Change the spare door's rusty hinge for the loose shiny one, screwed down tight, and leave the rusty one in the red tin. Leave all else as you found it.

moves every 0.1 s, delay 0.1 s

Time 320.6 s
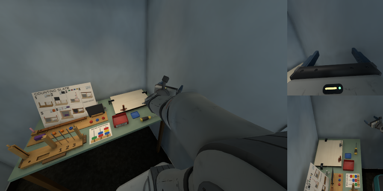C535 R544574381555507583584496446110e521526250

hold
B504500500
B514500500
B526500500
B536500500
B542500500
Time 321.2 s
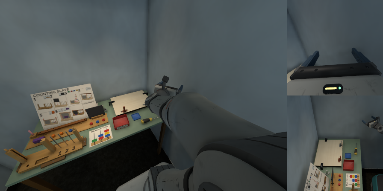C535 R544574381555507584584496446110e522526249

B545500500
B543500500
B536500500
B524500500
B512500500
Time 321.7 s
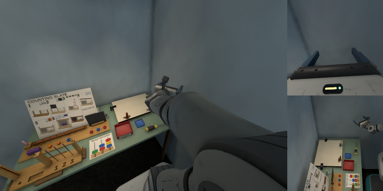C535 R544574381555507583584496445110e522526249

hold
hold
hold
hold
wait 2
R500503500e500503500
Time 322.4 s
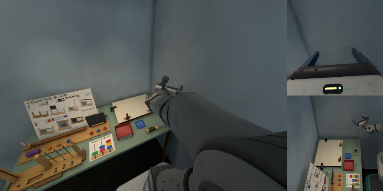C535 R544574381555507583584496445110e521526250

R500509500e500509500
R500515500e500516500
R500520500e500520500
R500525500e500521502
R500527500e500521503
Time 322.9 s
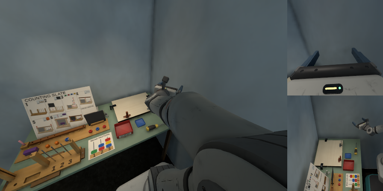C535 R544574381555507583584496445110e521525251

R500524500e500521502
R500521500e500521500
R500520500e500521500
R500521501e500521500
R500521500e500521500
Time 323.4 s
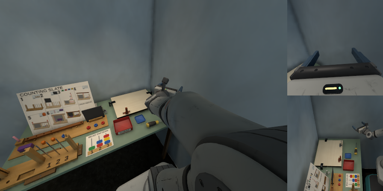C535 R544576381555507583584496445110e521525252

R500520500e500521499
R500519500e500521499
R500521500e500521500
R500521500e500521500
R500520500e500521500
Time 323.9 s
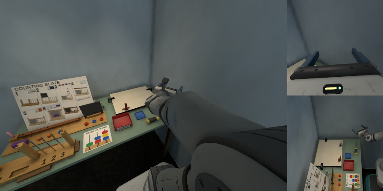C535 R544576381555507583584496445110e521526251

R500520500e500521500
R500520500e500521500
R500518500e500521498
R500513500e501521496
R500507500e500513497
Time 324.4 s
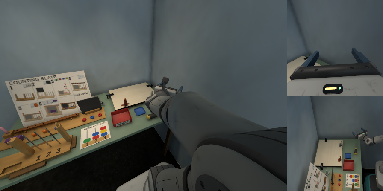C535 R544574381555507583584496445110e521526251

hold
R500500500
hold
hold
R487520495493504510460
R473539490486509519460
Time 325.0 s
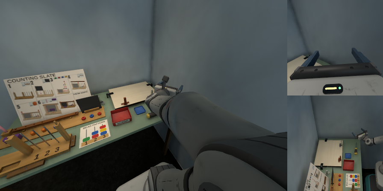C535 R543574381555508583583497445110e522526251

R464547488482512522460
R464547487482514522460
R464547486482516521460
R464547485482518520500
R463547485482519518500
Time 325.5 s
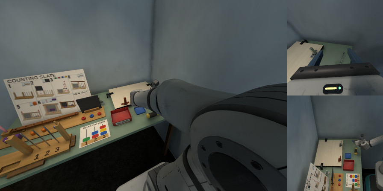C535 R527596375561549563569508428078e524524262

R465546485483520516500
R475545489486517512500
R486541494490512507500
R495526497495506504500
R499510499
